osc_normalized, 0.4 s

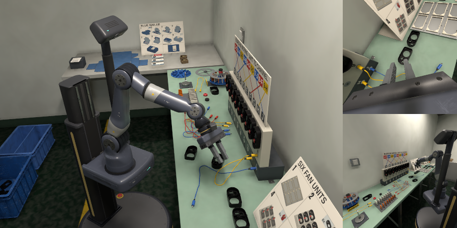R 622 51 162, 63 -16 -76, -26 -97 -1, 23. Base. Camera 1049 -874 956, -51 70 -49, 83 56 -6

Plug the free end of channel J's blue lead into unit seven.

[-0.186, -0.372, -0.015, -0.003, -0.002, -0.695, 0.57, 0.000, 0.000, 0.000]
